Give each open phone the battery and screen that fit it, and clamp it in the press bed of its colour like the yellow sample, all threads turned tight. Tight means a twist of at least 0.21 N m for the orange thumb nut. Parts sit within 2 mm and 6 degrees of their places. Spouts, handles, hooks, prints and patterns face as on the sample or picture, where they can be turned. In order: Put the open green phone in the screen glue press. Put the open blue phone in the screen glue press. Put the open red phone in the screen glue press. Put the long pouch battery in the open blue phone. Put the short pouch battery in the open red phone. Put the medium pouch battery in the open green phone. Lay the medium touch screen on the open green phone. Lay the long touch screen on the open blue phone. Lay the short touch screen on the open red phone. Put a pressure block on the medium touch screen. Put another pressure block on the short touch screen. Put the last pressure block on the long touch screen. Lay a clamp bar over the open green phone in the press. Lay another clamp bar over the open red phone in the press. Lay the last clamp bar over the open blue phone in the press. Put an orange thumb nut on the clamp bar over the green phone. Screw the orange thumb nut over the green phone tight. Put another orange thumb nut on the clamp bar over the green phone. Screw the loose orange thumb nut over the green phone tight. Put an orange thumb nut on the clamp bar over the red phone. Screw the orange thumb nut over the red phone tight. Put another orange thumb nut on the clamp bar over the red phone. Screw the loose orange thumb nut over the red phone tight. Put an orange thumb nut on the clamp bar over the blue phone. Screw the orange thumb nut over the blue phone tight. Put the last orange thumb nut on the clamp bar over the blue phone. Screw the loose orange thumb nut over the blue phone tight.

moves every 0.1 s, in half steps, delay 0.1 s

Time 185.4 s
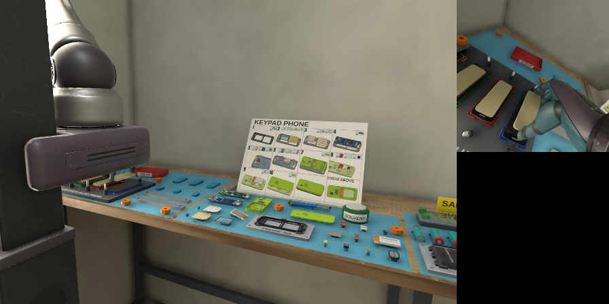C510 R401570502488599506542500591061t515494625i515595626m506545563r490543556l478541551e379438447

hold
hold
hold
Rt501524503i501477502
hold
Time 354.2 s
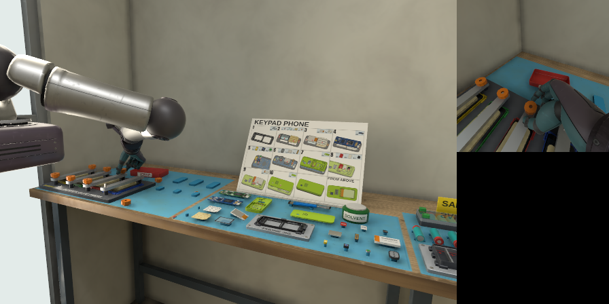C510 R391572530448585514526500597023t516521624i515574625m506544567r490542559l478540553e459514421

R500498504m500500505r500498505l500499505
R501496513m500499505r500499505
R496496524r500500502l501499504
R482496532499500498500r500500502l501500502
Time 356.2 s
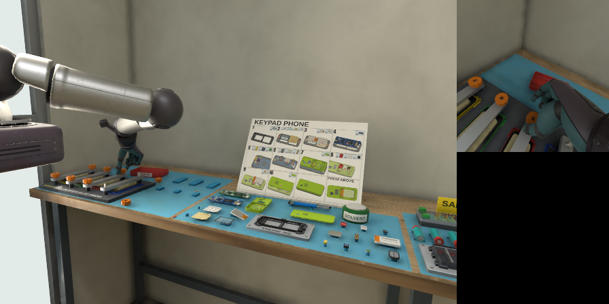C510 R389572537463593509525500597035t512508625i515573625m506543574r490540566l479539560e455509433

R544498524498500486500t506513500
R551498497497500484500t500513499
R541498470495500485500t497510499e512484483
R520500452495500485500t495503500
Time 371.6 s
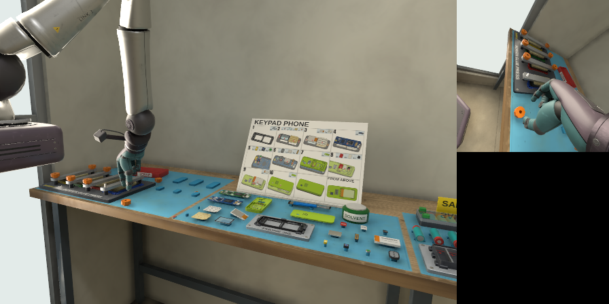C510 R416569469500600500441500581023t515520624i515573625m507544574r490540566l478539560e440434421

Re437484575
hold
hold
hold
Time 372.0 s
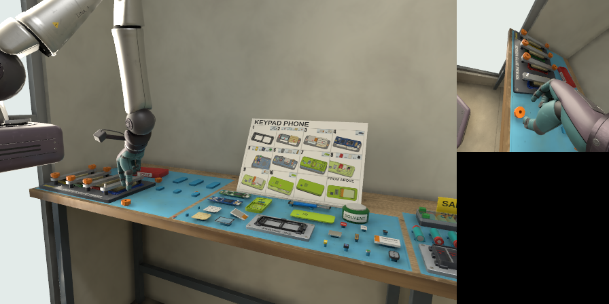C510 R416569469500600500441500581023t515520624i515573625m507544574r490540566l478539560e431432432

hold
hold
R499500498
R498508496
R498520495
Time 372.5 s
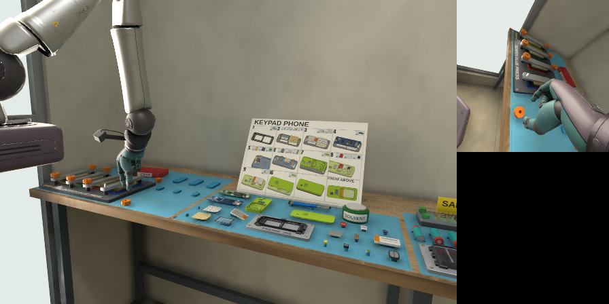C510 R416569469500600500441500581023t515520624i515573625m507544574r490540566l478539560e430431433

R498540495
R499558494500502500500
R499560494
R498554495
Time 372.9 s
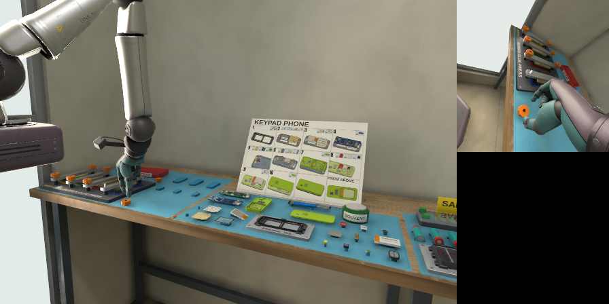C510 R416575468500600500442500581023t515520624i515573625m507544574r490540566l478539560e434436435

R498538496
R499524498
hold
R499506498
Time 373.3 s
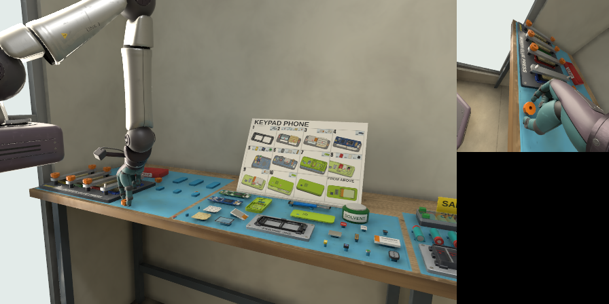C510 R416582468500600500442500581023t515520624i515573625m507544574r490540566l478539560e438443437

hold
hold
hold
Rt500504500i500495500
hold
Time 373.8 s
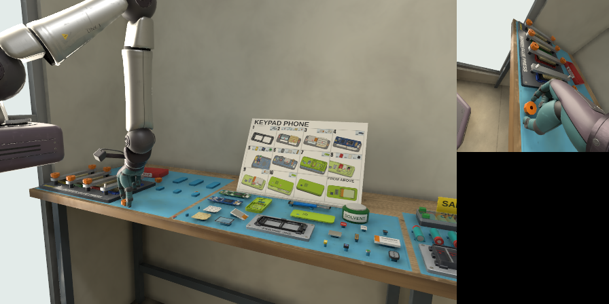C510 R416582468500600500442500581022t515521624i515573625m507544574r490540566l478539560e439443437

Rt500504500i500495500
Rt500503500i500495500
Rt500503500i500495500
Rt500503500i500495500
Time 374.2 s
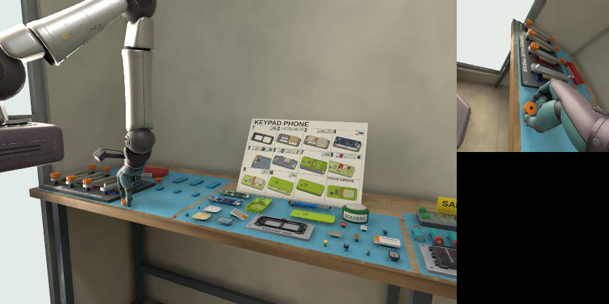C510 R416582468500600500442500581015t515525624i515567625m507544574r490540566l478539560e439443437

Rt500501500i500497499
Rt500508498i501492497m500500499r500500498l501500498
Rt501515496i502486495m500500497r500500497
Rt501517495i502485495r500500497l501500497
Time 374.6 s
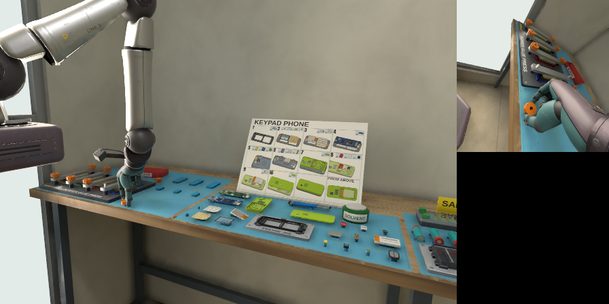C510 R416582468500600500442500581013t515526624i515564625m507544573r490540565l479539559e439443437

Rm500500497r500500497
Rm500500497r500500497l501500497
Ri502485496m500500497r500500497
Rm500500497r500500497l500500498
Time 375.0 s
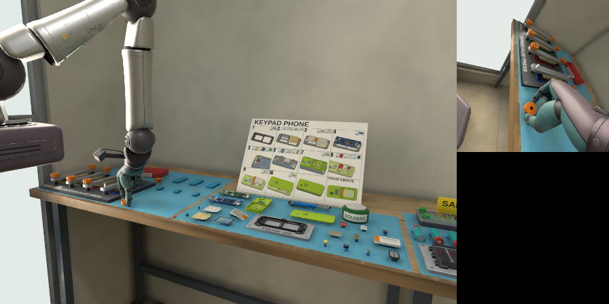C510 R416582468500600500442500581012t515527624i515564625m507544569r490540561l479539555e439443437

Rt501515496i503484495m500500497r500500497l500500498
hold
Rm500500497r500501498l500501498
R499492498
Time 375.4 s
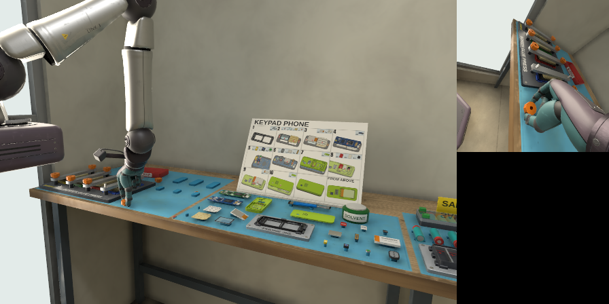C510 R416582468500600500442500581012t515527624i516565625m507544566r490540558l479539553e439443437

R499486498
R499472498m500501498r499501499l500501499
R497458499
R491432504
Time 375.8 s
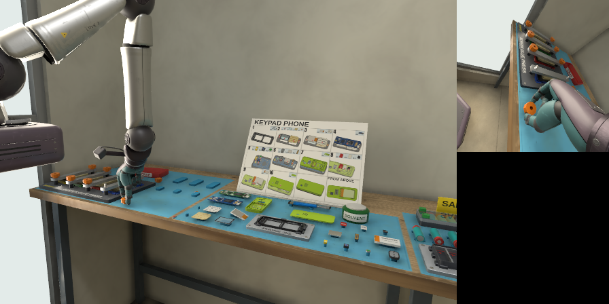C510 R416580468500600500442500581012t515527624i516565625m507545563r490541557l479541551e438442436

R482412513500494500500r500501499l500501500
R457408531500472500500
R431420547500448500500
R411446560500422500500
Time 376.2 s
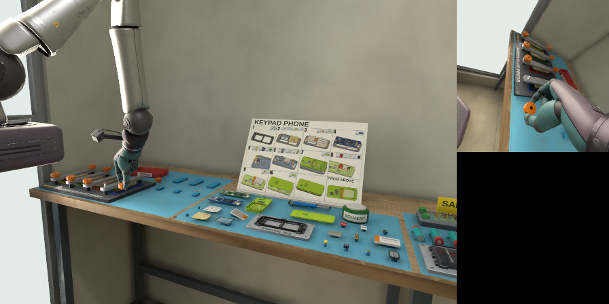C510 R413568470500600500437500578012t515527624i516565625m507545562r490542556l478542551e429431434

R403474566498410501500
R408498559498412501500
R422514551498426501500
R445522534500448500500
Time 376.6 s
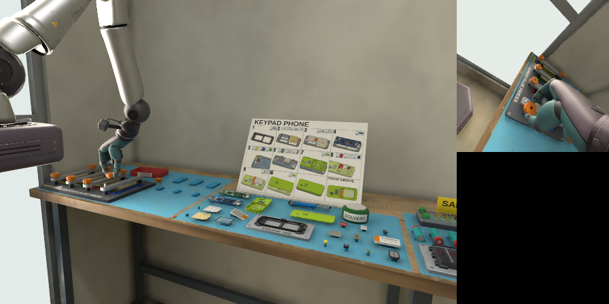C510 R399563480500600500410500543012t515527624i516564625m507545562r490542556l478542551e416428443

R467522519500468500500
R484518507
hold
hold
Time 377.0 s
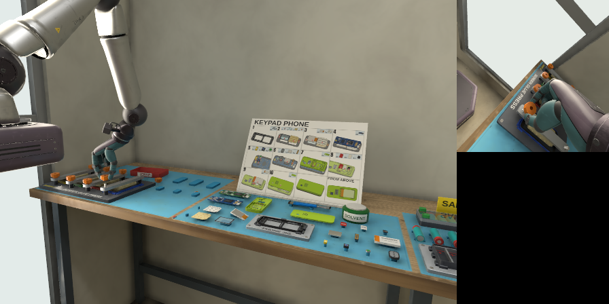C510 R393567484500600499403500526012t515527624i516564625m507545562r490542556l478542551e412433451

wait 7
R501498497
hold
hold
R501504497
R501510497502498499500t502515496r500501500
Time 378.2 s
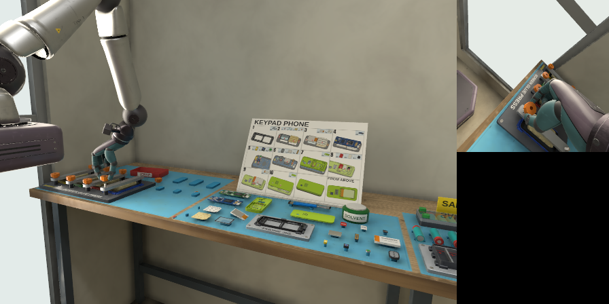C510 R393567484500600499403500525012t515527624i516564625m507545562r490542556l478542551e412433451

R501516497
R501520497
R501520497
R501518497500504500500
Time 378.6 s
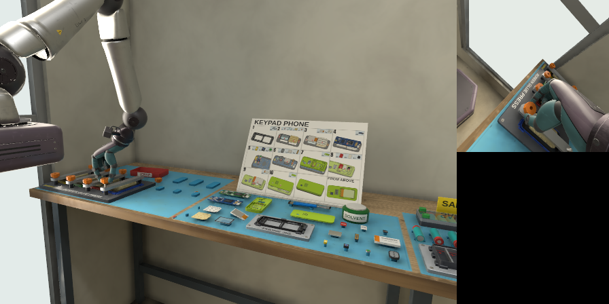C510 R393570484500600500403500525012t516527624i516564625m507545562r490543556l478542551e413435452

R501514497500516500500
R501508497500534500500
R502502499500558500500e544496467
R502500499502578499500
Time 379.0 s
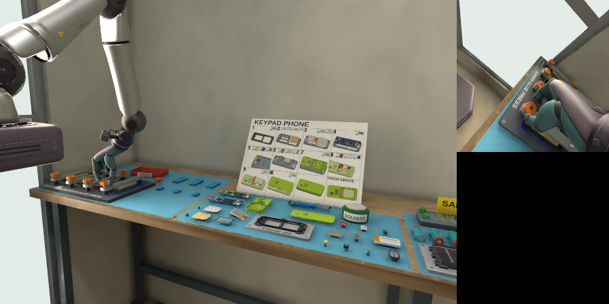C510 R393572484500600500406500534012t515527624i516565625m507545562r490543556l478542551e415436453

R503500497502584499500
R503498497500578500500e581508437
R502498495498570501500e546504461
R499500494498566501500e486492502
